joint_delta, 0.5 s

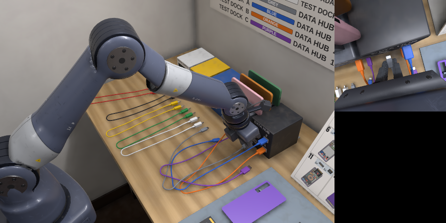R joints 30 57 68 6 37 -15, 599 -299 36, 30 -10 -95, -33 -94 0, 16. Torso joints 488. Camera -18 -600 771, 53 54 -66, 65 -75 -9

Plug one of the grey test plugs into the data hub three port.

R506484564505468483484
